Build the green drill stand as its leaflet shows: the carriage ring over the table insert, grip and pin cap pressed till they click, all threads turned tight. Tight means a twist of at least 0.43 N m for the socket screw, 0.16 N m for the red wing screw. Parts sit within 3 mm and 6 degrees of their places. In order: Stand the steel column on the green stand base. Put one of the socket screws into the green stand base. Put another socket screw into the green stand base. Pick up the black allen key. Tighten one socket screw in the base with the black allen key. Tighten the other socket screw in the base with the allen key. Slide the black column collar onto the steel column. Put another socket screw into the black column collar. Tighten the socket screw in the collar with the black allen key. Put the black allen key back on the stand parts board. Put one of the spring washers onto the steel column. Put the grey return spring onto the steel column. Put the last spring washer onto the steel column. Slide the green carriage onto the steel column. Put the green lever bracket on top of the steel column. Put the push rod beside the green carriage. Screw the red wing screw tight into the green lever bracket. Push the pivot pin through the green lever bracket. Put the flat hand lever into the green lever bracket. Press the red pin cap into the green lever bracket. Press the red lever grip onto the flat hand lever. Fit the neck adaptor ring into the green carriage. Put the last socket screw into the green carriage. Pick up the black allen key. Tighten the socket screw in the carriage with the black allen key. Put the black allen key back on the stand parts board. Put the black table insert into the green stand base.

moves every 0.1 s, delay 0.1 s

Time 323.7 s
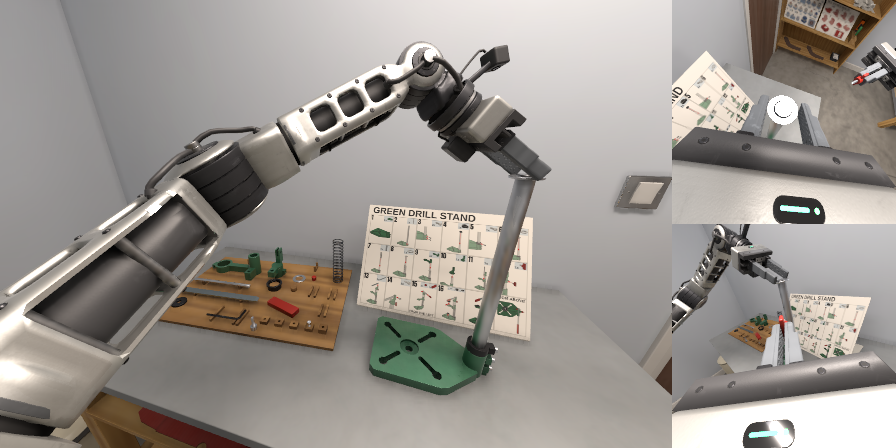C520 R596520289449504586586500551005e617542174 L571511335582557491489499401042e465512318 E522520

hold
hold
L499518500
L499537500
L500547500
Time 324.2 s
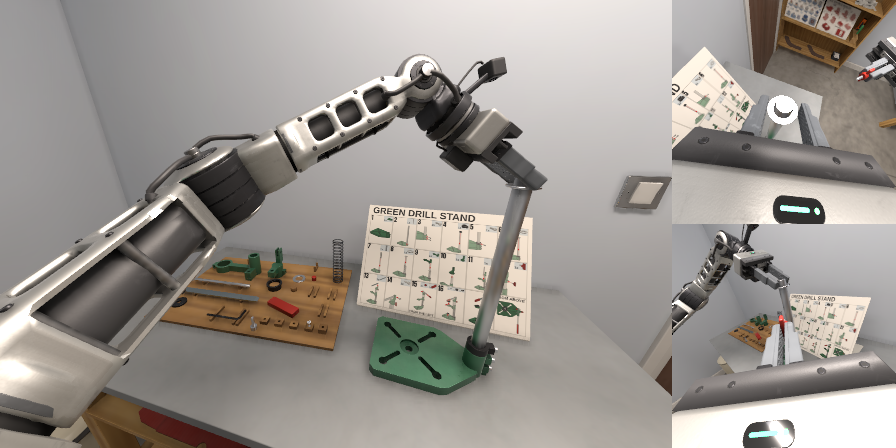C520 R596520289449504586586500551005e617542175 L571519335582557491489500401042e462516321 E522520

L500546500
L500545499
L500545499
L500545500e493520505
L500545500e494519504
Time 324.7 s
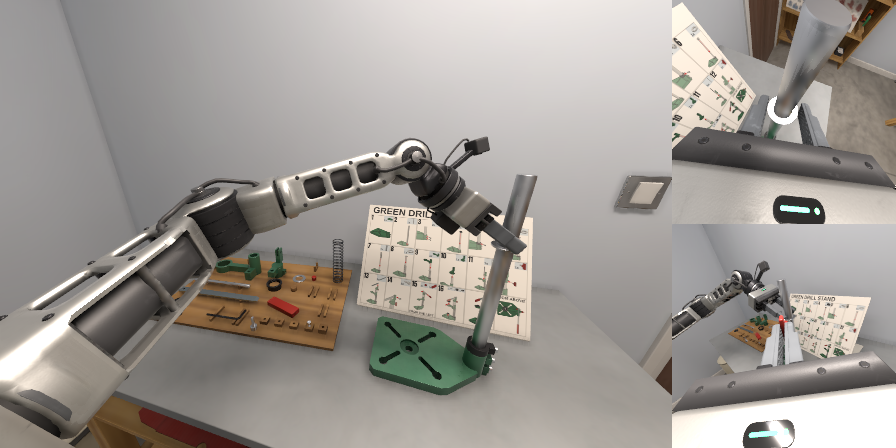C520 R596520289449504586586500551005e617542174 L571541335582557491489499401042e458526324 E522520

L499545500e494519503
L500546499
L500545500
L500545500
L499545499
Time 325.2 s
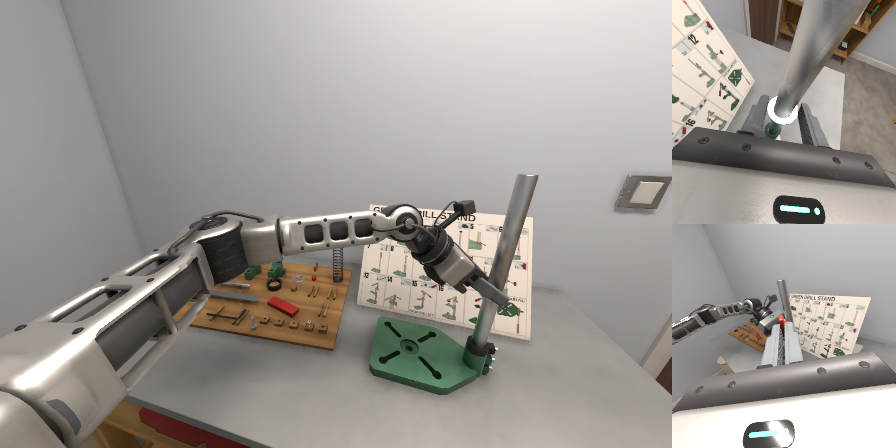C520 R596520289449504586586500551005e617542175 L571566335582557491489499401042e455537326 E522520

L500545499
L500543500
L500539499
L500528499
L500517499
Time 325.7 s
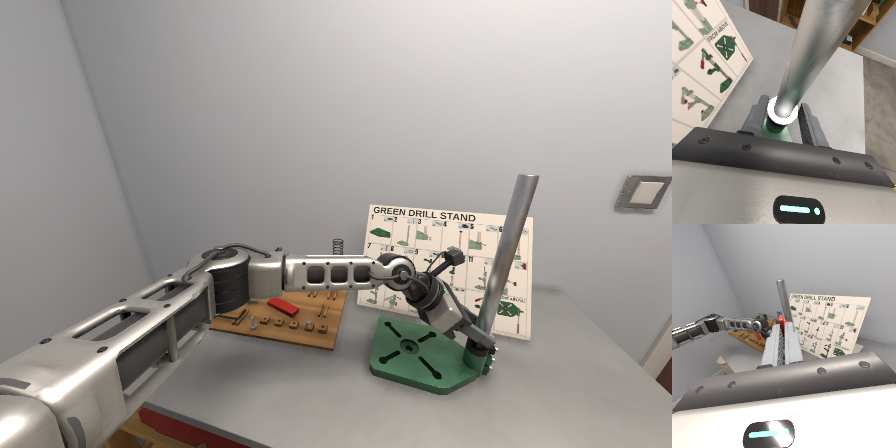C520 R596520289449504586586500551005e617542174 L571588335582557491489500401042e455550325 E522520

L500508499
hold
hold
hold
L500500499500500500511
hold
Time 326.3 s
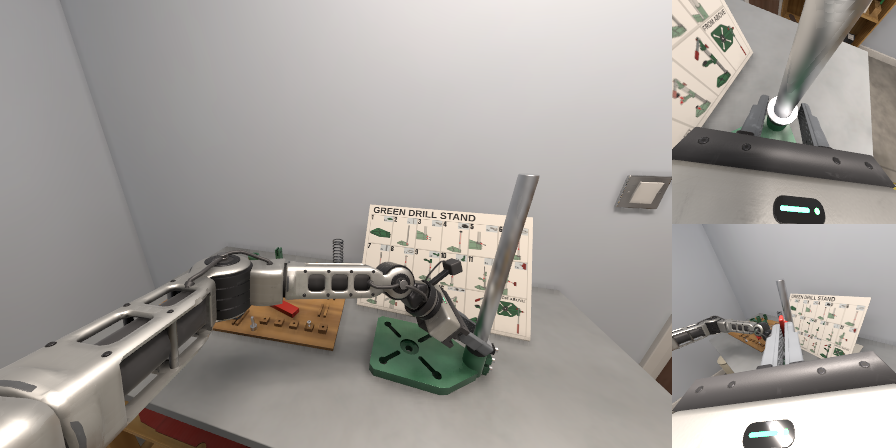C520 R596520289449504586586500551005e617542175 L571591335582557491489500401047e455552325 E522520

hold
hold
L494495501
L484489502
L477485506
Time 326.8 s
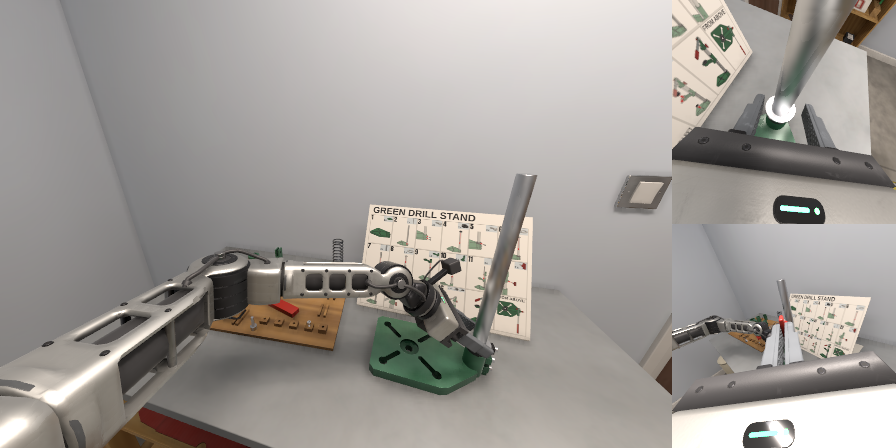C520 R596520289449504586586500551005e617542175 L569590335582557491489500401053e454552325 E522520

L474486512
L471489520
L467492528
L463494533
L461495534
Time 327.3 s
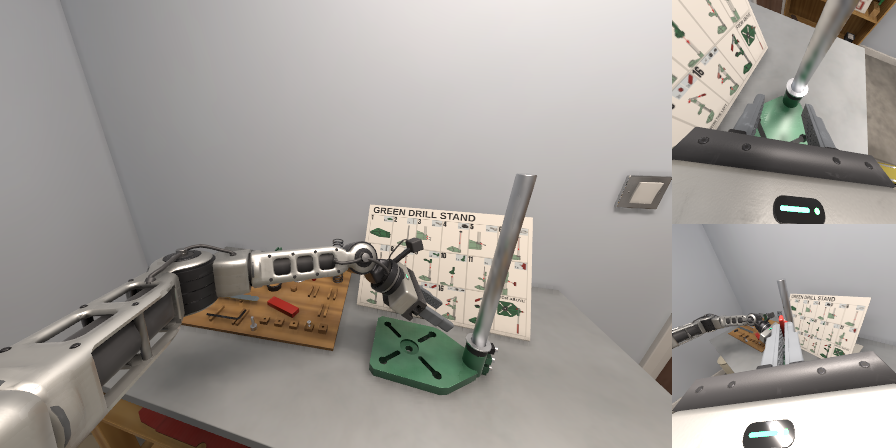C520 R596520289449504586586500551005e617542175 L553584345582557491489500401053e441551325 E522520

L460496533499499500500
L459497531499498501500
L458498530499496502500e478495495
L456499529498494502500e478494495
L455499529498491503500
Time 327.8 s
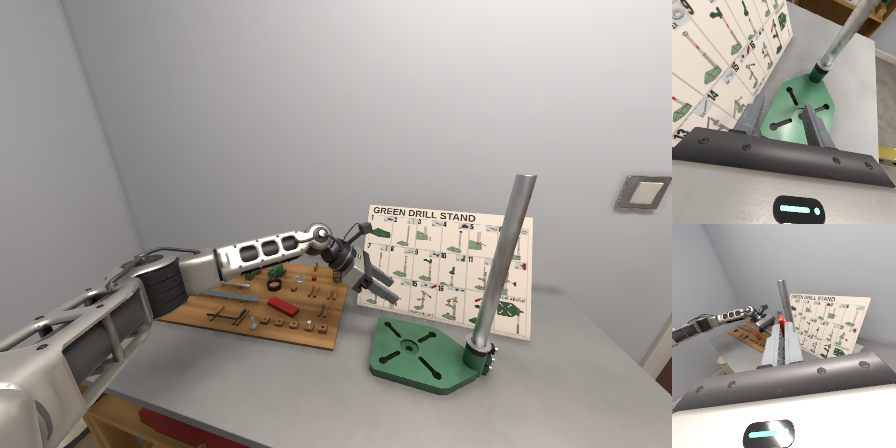C520 R596520289449504586586500551005e617542175 L531582362581558494494498400053e429551323 E522520

L455500529498489504500
L456500529499487503500
L456501530499486503500
L457503531499484502500
L459504532501483501500
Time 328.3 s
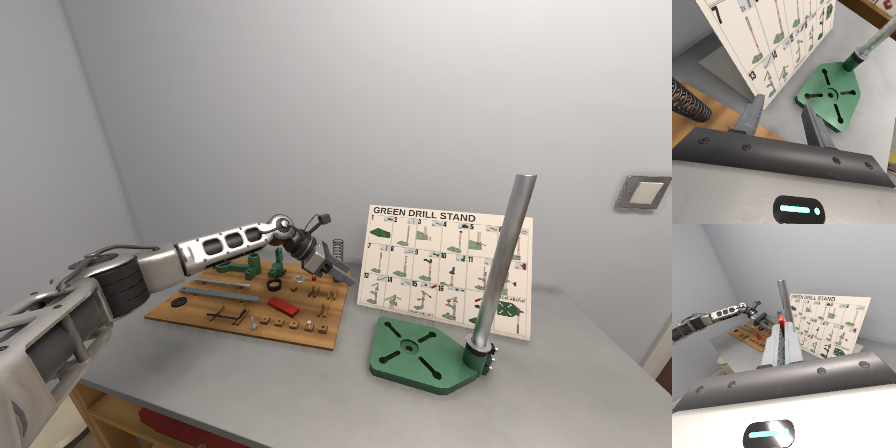C520 R596520289449504586586500551005e617542175 L507582378578562510517495401053e417549319 E522520

L466505534502482500500
L478505536503482499500
L490507536503483497500
L499510536504483497500
L505513532504483497500
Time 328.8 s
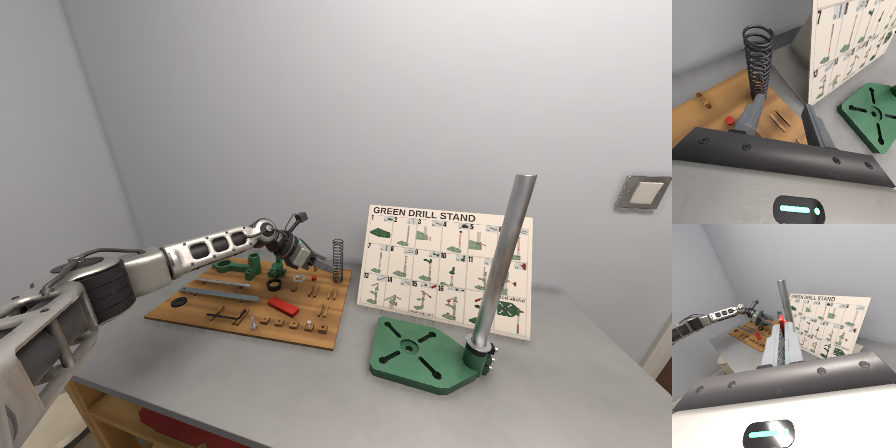C520 R596520289449504586586500551005e617542175 L494585397572559537547498412053e413549317 E522520

L509515526504485496500e514502506
L509514518504489496500
L506508510503493498500
L502504504
L501500501500499500500
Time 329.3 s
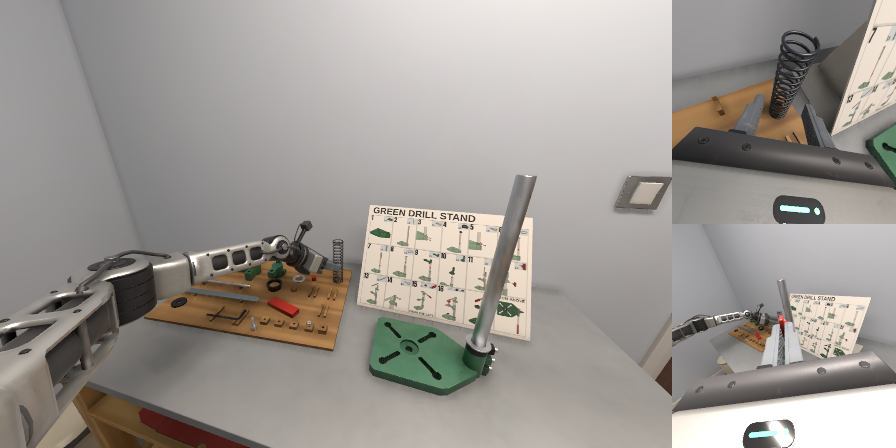C520 R596520289449504586586500551005e617542174 L497591407565553555564500423053e419551319 E522520

hold
hold
hold
L506508505500500500495
L510515510
L511518510
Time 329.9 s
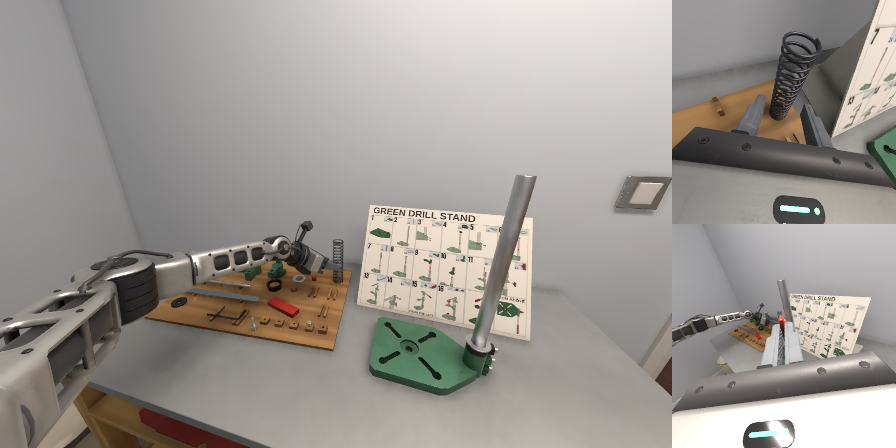C520 R596520289449504586586500551005e617542175 L498592408565553555565500424048e421551320 E522520

L508514508
L507511506
L506509505
L504506503
hold
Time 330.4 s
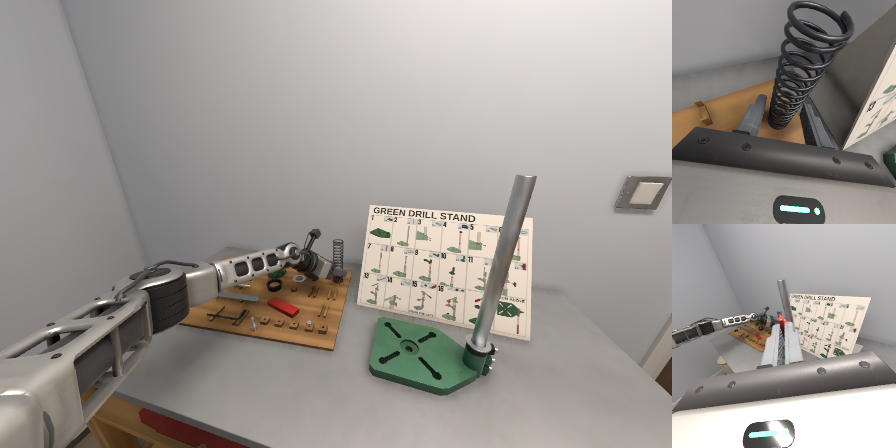C520 R596520289449504586586500551005e617542174 L503600412565553555565500424048e430557322 E522520

hold
hold
L499500500500500500460
L499500500500500500460
L500500500500500500466
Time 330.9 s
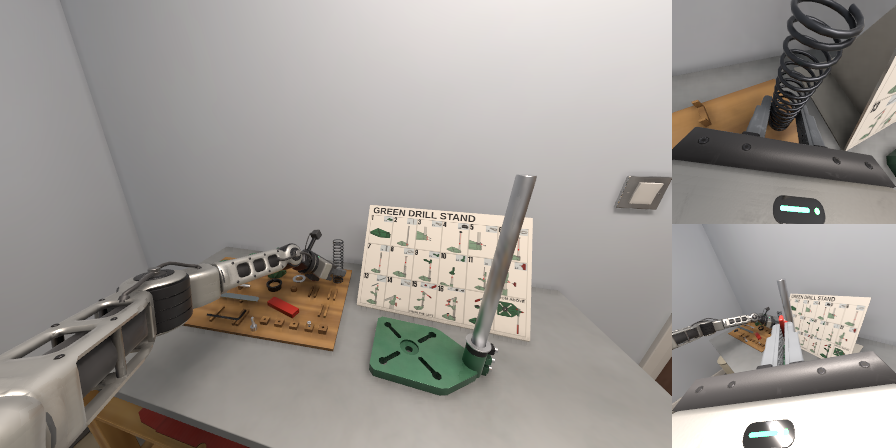C520 R596520289449504586586500551005e617542174 L503600413565553555565500424034e431557322 E522520

hold
L500494500
L500484500
L501475499500501500500
L501473496499504500500
L503470489499509500500
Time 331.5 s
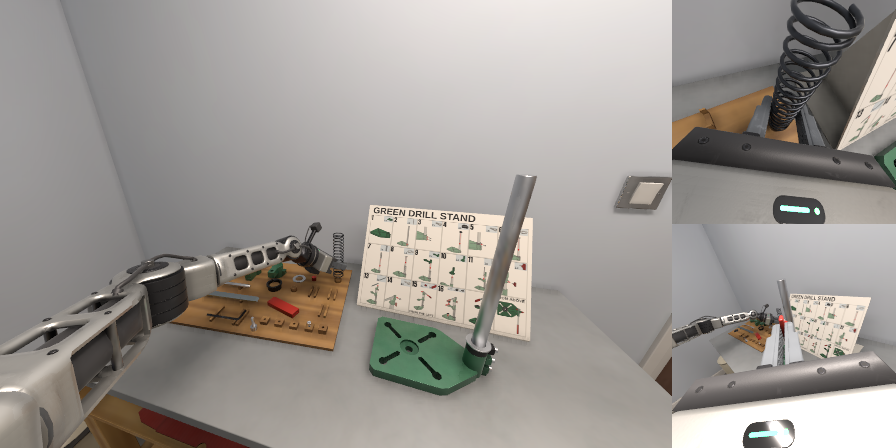C520 R596520289449504586586500551005e617542174 L503593412565553554564500423034e429554322 E522520

L507464479499514500500
L510458471499517499500
L512455467498518499500
L515455466498517499500
L518455466499516499500
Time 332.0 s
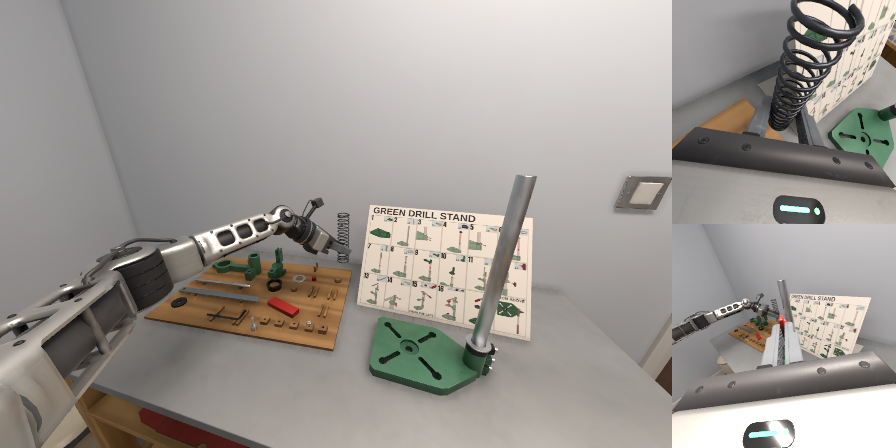C520 R596520289449504586586500551005e617542174 L509570397579554531538497408034e424546322 E522520

L519455467499515500500
L520455468499514500500
L523456469499513499500
L527458471499511499500
L529459473500509500500
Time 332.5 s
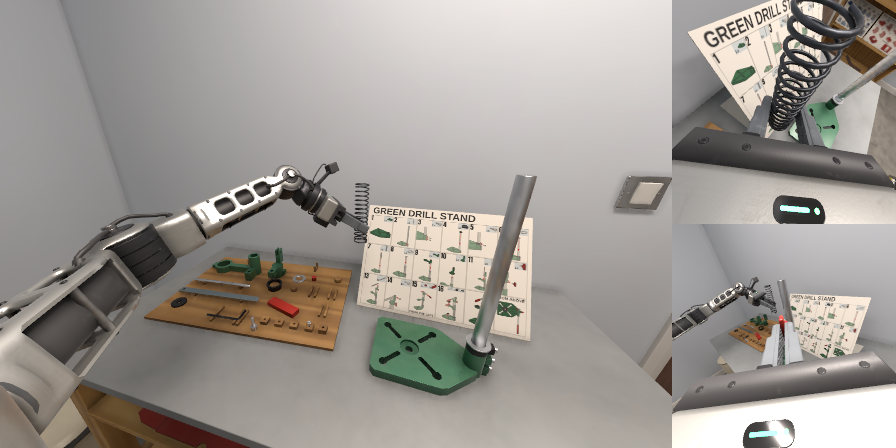C520 R596520289449504586586500551005e617542174 L520546380584554510514495401034e428537323 E522520

L530460474500508500500e520478503
L531460475500506499500e519477501
L532461475501504499500
L533461475501503500500
L533462475
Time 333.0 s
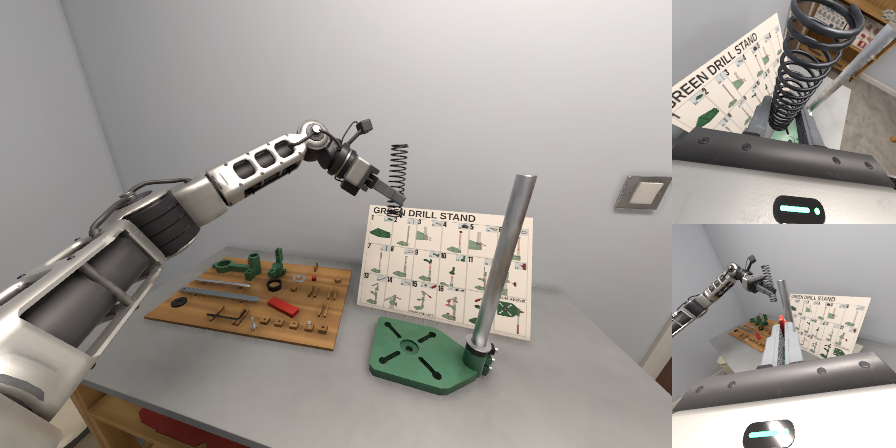C520 R596520290449504586586500551005e617542175 L537525366585553501504496400034e440525324 E522520

L533463475501500499500
L534464475
L535465475501499500500
L537468474501499500500
L538472471501499500500
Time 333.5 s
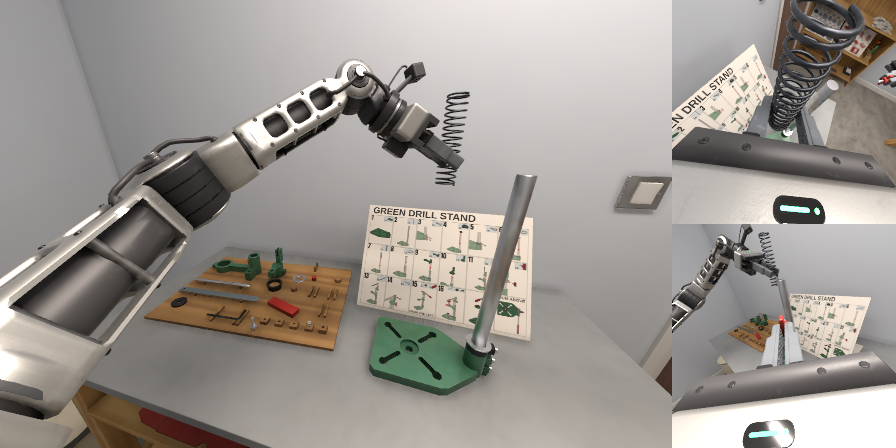C520 R596520289449504586586500551005e617542174 L554507354584553502504498400034e451515321 E522520

L538477468501499500500
L534485467501499499500
L526495469501499499500
L516502478501499500500
L507502489
